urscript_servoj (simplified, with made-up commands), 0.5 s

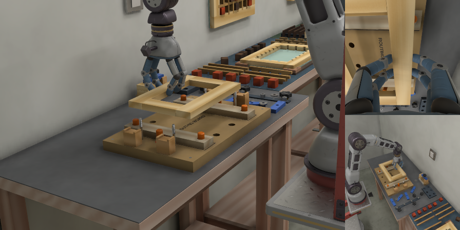R joints -7 14 109 0 56 5, 787 62 95, 1 1 -100, 100 4 1, 35, tips 19 -25 145, 18 26 146, -18 26 146, -18 -25 146. Torso joints 324. Base. Camera -60 1215 531, 55 -77 -34, -82 -57 -5
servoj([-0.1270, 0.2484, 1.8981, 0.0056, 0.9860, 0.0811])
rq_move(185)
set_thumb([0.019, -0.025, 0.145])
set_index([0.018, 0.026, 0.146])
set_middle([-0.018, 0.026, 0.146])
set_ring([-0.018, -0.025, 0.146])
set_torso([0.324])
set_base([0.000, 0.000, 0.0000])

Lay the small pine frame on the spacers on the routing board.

servoj([-0.0994, 0.2853, 1.9544, -0.0008, 0.9023, 0.0906])
rq_move(214)
set_thumb([0.019, 0.008, 0.129])
set_index([0.018, -0.022, 0.117])
set_middle([-0.018, -0.021, 0.119])
set_ring([-0.018, 0.021, 0.119])
set_base([0.000, 0.000, 0.0001])
